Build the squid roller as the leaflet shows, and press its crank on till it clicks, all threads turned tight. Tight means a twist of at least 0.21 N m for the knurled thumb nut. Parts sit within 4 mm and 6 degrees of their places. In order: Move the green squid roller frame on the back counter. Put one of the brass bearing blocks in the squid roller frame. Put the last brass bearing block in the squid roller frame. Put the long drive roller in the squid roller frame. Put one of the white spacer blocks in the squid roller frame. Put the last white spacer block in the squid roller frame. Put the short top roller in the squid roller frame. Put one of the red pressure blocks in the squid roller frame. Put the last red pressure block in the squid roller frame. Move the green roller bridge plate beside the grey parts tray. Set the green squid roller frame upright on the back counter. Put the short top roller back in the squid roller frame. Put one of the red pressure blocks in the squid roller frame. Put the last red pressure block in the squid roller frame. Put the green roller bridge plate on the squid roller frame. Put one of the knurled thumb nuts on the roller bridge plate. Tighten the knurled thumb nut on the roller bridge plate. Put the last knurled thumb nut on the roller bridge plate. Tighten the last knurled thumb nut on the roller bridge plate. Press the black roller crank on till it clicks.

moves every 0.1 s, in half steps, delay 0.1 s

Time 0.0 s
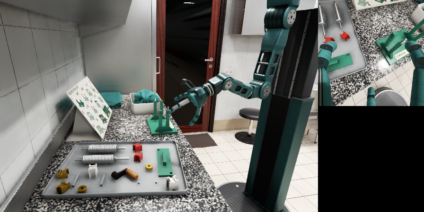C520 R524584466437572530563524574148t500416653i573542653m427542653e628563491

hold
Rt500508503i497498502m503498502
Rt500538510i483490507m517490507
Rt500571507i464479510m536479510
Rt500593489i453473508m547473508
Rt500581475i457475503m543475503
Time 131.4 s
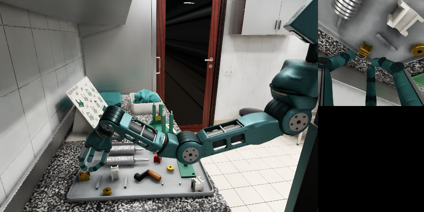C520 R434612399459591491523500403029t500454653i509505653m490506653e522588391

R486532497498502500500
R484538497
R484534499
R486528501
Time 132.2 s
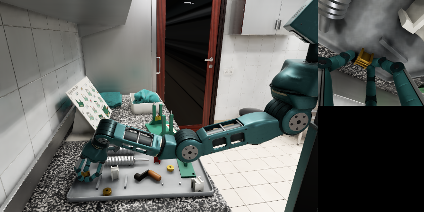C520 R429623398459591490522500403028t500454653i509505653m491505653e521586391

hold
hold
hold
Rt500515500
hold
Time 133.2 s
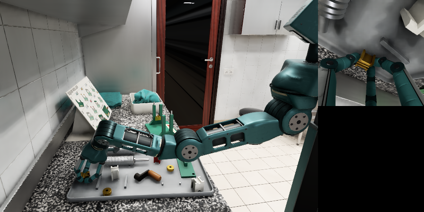C520 R429624399459591490522500403021t500466654i510506653m490506653e521585391

Rt500521492i497499498m503498497
Rt500523490i496498497m504498497
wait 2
R500480506
R501462512500502500500
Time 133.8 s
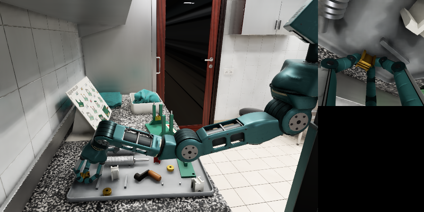C520 R429624398459591490522500403021t500467653i510506652m490506652e521585391

R503452522498502500500
R510454532498502498500
R513458549496504498500
R519466565494504498500
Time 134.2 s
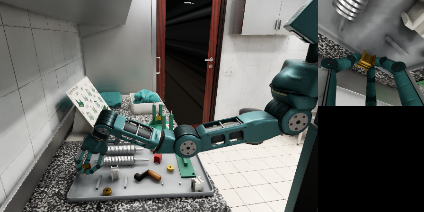C520 R430615403459591490521499402021t500467653i510506652m490506652e520582393

R528474579494504498500
R533478586494504498500
R539478590494504498500
R547480592494502500500
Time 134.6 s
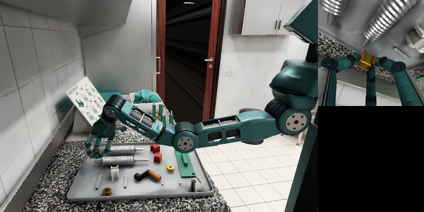C520 R435609419460591487518494402021t500467653i510506652m490506652e521584404

R553482589494500500500
R557482587
R560482583498500500500
R566482579496498500500
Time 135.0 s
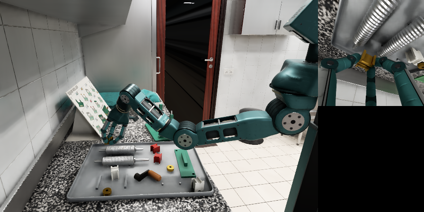C520 R446605438460590484517490402021t500467653i510506652m490506652e525590417

R570482574
R574484570500496500500
R571486562
R565488553502496502500
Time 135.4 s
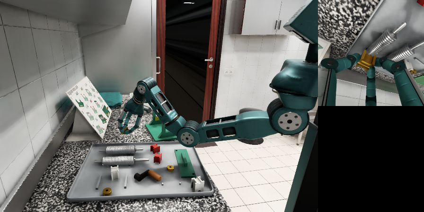C520 R462602455459590482519489402021t500467653i510506652m490506652e531594428

R556490541502496502500
R548492534502496500500
R539494526
R533496520502498500500
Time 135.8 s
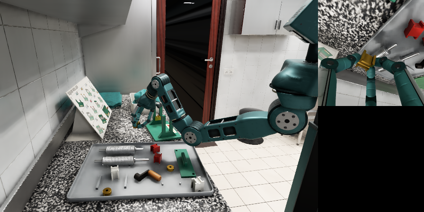C520 R474600464459589482522490403021t500467653i510506652m490506652e537598436

R521498511
R506498502
hold
hold
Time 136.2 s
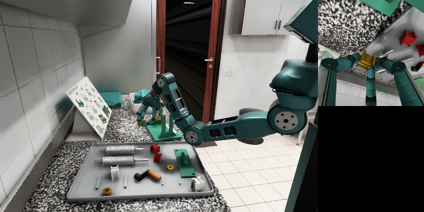C520 R479599467459590482523491403021t500467653i510506652m490506652e539599438

R500498500
R500492500e500492500
R500480500e500482500
R500468500e500470500
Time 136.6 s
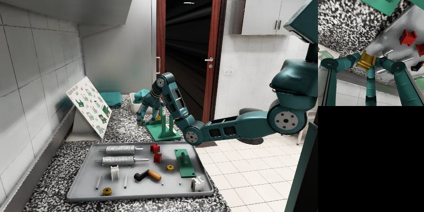C520 R479599467459590482523491403021t500467653i510506652m490506652e539598438

R502458500e500460500
R502448500e498450502
R500446500e498450502
R500450500e498452502
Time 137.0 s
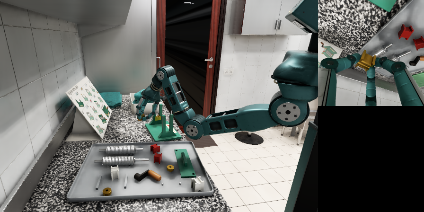C520 R479590467459590482523491403021t500467653i510506652m490506652e539590439

R500456500e500456500
R500458500e500458500
R502458500e500458500
R502458500e500458500
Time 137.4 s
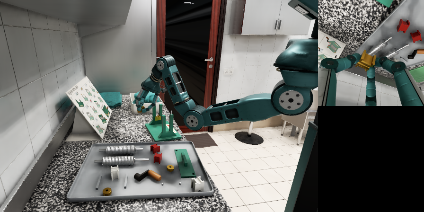C520 R479580467459590482523491403021t500467653i510506652m490506652e538580439

R500458500e500458500
R500460500e500460500
R500458500e500458500
R500456500e500458500
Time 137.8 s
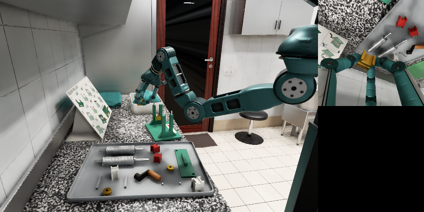C520 R479571467459590482523491403021t500467653i510506652m490506652e538571439

R500456498e500458500
R502458498e500458500
R502462500e502462500
R500474500e504470498
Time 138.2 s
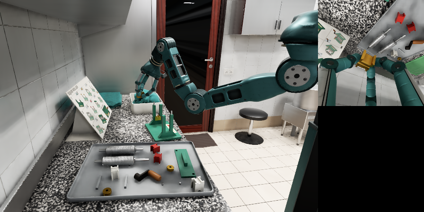C520 R479562467459590482523491403021t500467653i510506652m490506652e538562439

R500486500
hold
hold
hold
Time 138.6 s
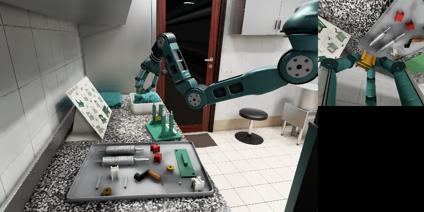C520 R479558467459590482523491403021t500467653i510506652m490506652e539558438

hold
R510506505
R521516513502498500500
R529524517
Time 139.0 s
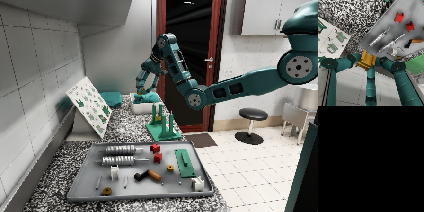C520 R480559468459590482523491403021t500467653i510506652m490506652e539559439

R533526518502496500500
R543534522504496500500
R551538523504496502500
R561544523504496502500
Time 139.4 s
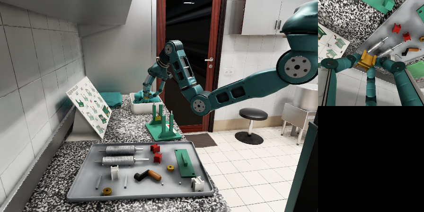C520 R488566472460590483525494403021t500467653i510506652m490506652e545565440

R567546523504496500500
R565544519506496500500
R559538515
R551532509504498500500
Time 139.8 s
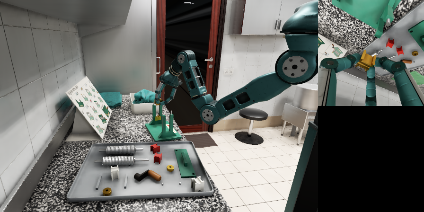C520 R500575476460590485528497404021t500467653i510506652m490506652e556576441

R544526506504498500500
R536520504504498500500
R530516502502498500500
R518510501
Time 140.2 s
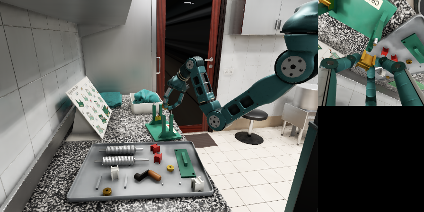C520 R511582478460591488529500404021t500467653i510506652m490506652e564583440

hold
hold
hold
R500514500
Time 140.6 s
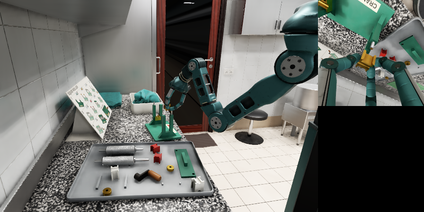C520 R512582478460591487530500404021t500467653i510506652m490506652e566584439

R498530500502498498500
R498536500
R500530500
R500524500
